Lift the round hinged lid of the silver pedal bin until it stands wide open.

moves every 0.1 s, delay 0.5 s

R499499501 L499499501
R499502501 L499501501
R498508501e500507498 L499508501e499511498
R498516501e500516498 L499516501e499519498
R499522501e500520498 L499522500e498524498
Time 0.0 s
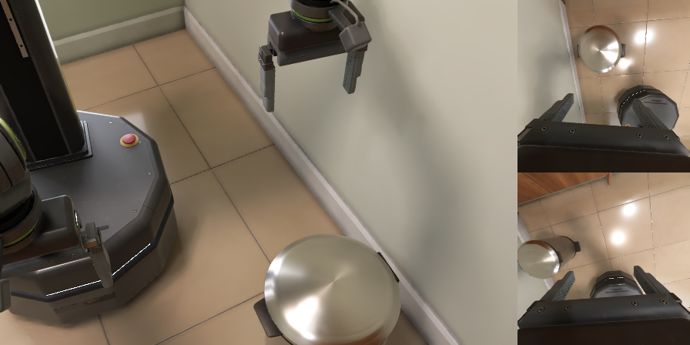C549 R442631314500600500406500467110e388589362 L516622386500600500406500467110e513590455

R499524500e500519498 L500524500e497525498
R499522501e500519498 L499522501e498524499
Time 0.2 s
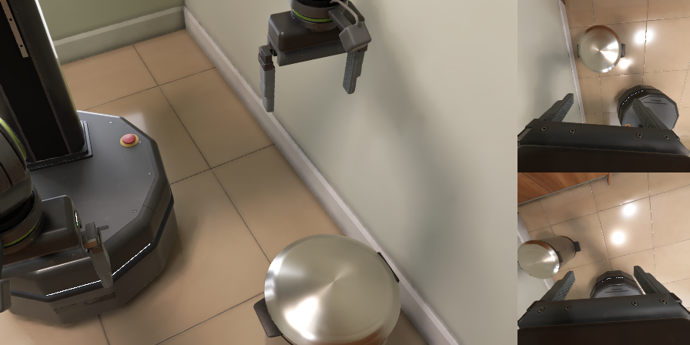C549 R442631314500600500406500467110e388589362 L516623386500600500406500467110e512591455

R499521501e500519498 L499520501e499523499
R499519501e500519498 L499519501e499523498
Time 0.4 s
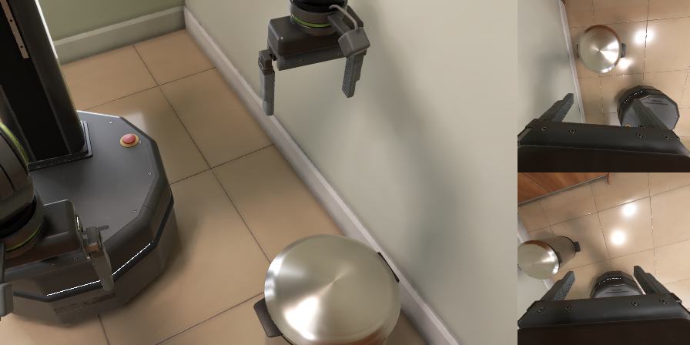C549 R442635314500600500406500467110e388593362 L516627386500600500406500467110e512595455

R499516501e501518498 L499517501e500521498
R499510501e501514498 L499510500e502515498
